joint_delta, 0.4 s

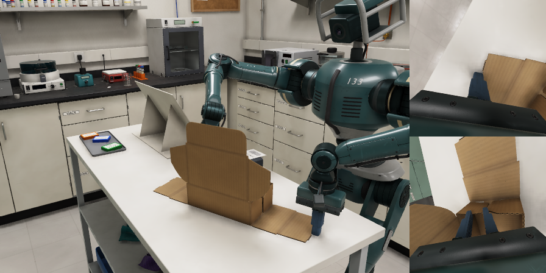R joints 108 37 -122 95 -94 50 -47, 564 -168 75, 38 12 -92, -88 -28 -40, 24. L joints 99 44 -117 106 -89 67 -101, 440 192 13, 1 -3 -100, 32 -95 3, 0. Torso joints 377. Base. Camera 1144 685 555, -55 -77 -32, -81 59 -3

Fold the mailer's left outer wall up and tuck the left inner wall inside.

R492496497493506501494501 L504543525521518470474500 B500500500
